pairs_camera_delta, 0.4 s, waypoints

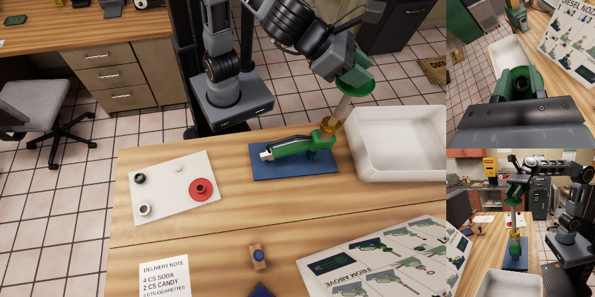R 283 -156 482, 86 44 24, -30 84 -46, 30. Base. Camera 741, -5 -48 -87

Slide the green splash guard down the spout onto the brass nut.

position x=+11 y=+45 z=+83 grip=-10 | base forward=+0 left=+0 turn_left=+0.0
